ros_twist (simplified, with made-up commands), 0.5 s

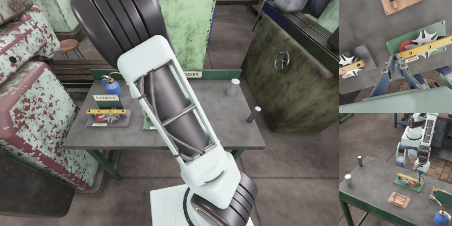R 486 153 90, 1 1 -100, -25 -97 -1, 8. Base. Camera -5 122 678, 61 -11 -78, -17 -98 0

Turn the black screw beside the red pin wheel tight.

twist: {linear: {x: 0.000, y: 0.001, z: 0.000}, angular: {x: 0.00, y: -0.01, z: -1.95}}
gripper: {position: 0.000}
cmd_vel: {linear: {x: 0.000, y: 0.000}, angular: {z: 0.000}}
